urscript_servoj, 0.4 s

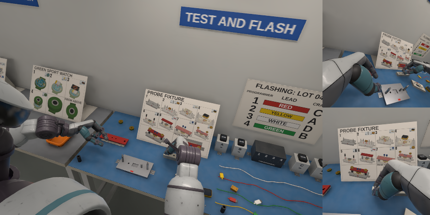R joints 38 23 -10 116 40 -73 37, 691 -121 73, 2 58 -82, 100 -3 1, 0, tips 21 47 153, 24 71 155, 9 55 84. L joints 16 66 -15 137 38 -33 86, 535 170 129, 13 -78 -61, -98 -17 1, 8, tips 21 -38 154, 23 -78 155, 9 -54 93. Torso joints 460. Camera 50 -398 858, 72 37 -59, 49 -87 4
servoj([0.6598, 0.3958, -0.1772, 2.0194, 0.6896, -1.2778, 0.6479]) # right
rq_move(255) # right
set_thumb([0.021, 0.047, 0.153]) # right
set_index([0.024, 0.071, 0.155]) # right
set_middle([0.009, 0.055, 0.084]) # right
servoj([0.2842, 1.1439, -0.2673, 2.3878, 0.6631, -0.5717, 1.5023]) # left
rq_move(239) # left
set_thumb([0.021, -0.038, 0.154]) # left
set_index([0.023, -0.078, 0.155]) # left
set_middle([0.009, -0.054, 0.093]) # left
set_torso([0.460])

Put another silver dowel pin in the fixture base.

servoj([0.5985, 0.3467, -0.2708, 2.1459, 0.6364, -1.3225, 0.6691]) # right
set_thumb([0.022, 0.053, 0.152]) # right
set_index([0.025, 0.066, 0.153]) # right
set_middle([0.008, 0.054, 0.084]) # right
servoj([0.2823, 1.1446, -0.2653, 2.3888, 0.6619, -0.5711, 1.5032]) # left
rq_move(240) # left
set_thumb([0.021, -0.038, 0.153]) # left
set_middle([0.009, -0.054, 0.092]) # left
